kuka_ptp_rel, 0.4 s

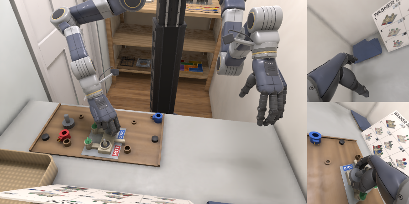R joints 93 67 -107 100 77 -44 -21, 423 -335 51, -1 1 -100, 89 46 0, 38, tips 14 19 125, 25 72 125, 6 72 125, -10 41 57, -21 41 52. L joints -14 51 -2 89 -7 -103 11, 583 80 256, 1 -1 -100, -100 2 -1, 96, tips 15 12 123, 21 -106 124, 4 -106 125, -13 -107 122, -28 -104 102. Torso joints 603. Base. Camera 965 -286 657, -73 15 -67, 17 99 4

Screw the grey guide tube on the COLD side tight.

R: PTP_REL {A1 3.73, A2 -16.53, A3 1.31, A4 10.36, A5 -46.22, A6 -18.36, A7 52.66}
R: GRIP(23.4)
R: SET_ring({ring_x -0.1, ring_y 1.1, ring_z -0.9})
R: SET_little({little_x -0.5, little_y 0.8, little_z -1.2})
L: PTP_REL {A1 0.05, A2 -0.02, A3 0.04, A4 -0.01, A5 0.04, A6 0.03, A7 -0.05}
